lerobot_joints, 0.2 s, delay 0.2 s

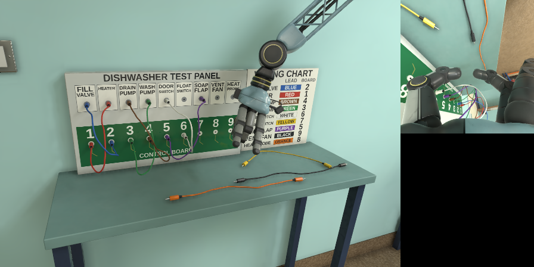R joints 50 65 50 114 -60 26 -106, 658 -12 133, 11 35 -93, -78 61 14, 23, tips 0 -24 158, 30 122 159, 0 22 160, -30 122 159. Torso joints 705. Camera 118 626 450, 70 -62 -34, -66 -75 3
{"j1.pos": 50.1, "j2.pos": 65.0, "j3.pos": 49.8, "j4.pos": 114.4, "j5.pos": -59.6, "j6.pos": 26.4, "j7.pos": -105.8, "grip.pos": 15, "thumb_x.pos": 0.0, "thumb_y.pos": -24.4, "thumb_z.pos": 157.9, "index_x.pos": 30.3, "index_y.pos": 122.1, "index_z.pos": 159.3, "middle_x.pos": 0.0, "middle_y.pos": 22.3, "middle_z.pos": 160.2, "ring_x.pos": -30.3, "ring_y.pos": 122.1, "ring_z.pos": 159.4, "t1.pos": 705.1}

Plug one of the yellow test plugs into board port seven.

{"j1.pos": 53.2, "j2.pos": 75.3, "j3.pos": 52.5, "j4.pos": 102.8, "j5.pos": -60.4, "j6.pos": 41.4, "j7.pos": -134.4, "grip.pos": 15, "thumb_x.pos": 0.0, "thumb_y.pos": -24.6, "thumb_z.pos": 158.6, "index_x.pos": 30.3, "index_y.pos": 125.6, "index_z.pos": 156.0, "middle_x.pos": 0.0, "middle_y.pos": 22.2, "middle_z.pos": 160.3, "ring_x.pos": -30.3, "ring_y.pos": 124.8, "ring_z.pos": 156.7, "t1.pos": 705.3}
